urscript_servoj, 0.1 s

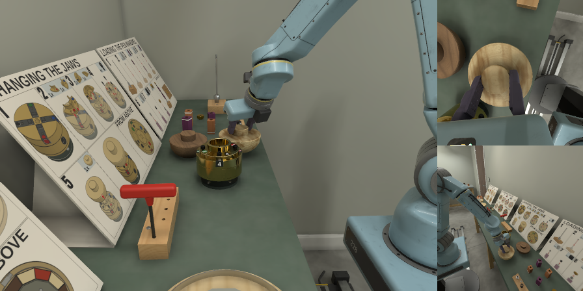R joints 36 12 5 129 -62 26 -102, 400 -275 77, 20 -46 -86, -92 -40 1, 42. Torso joints 433. Camera 493 474 350, -2 -92 -40, -100 3 -1
servoj([0.6203, 0.2133, 0.0789, 2.2587, -1.0827, 0.4455, -1.7835])
rq_move(107)
set_torso([0.433])

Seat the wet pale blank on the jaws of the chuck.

servoj([0.6802, 0.1299, 0.1582, 2.2078, -0.8893, 0.5392, -2.0517])
rq_move(140)
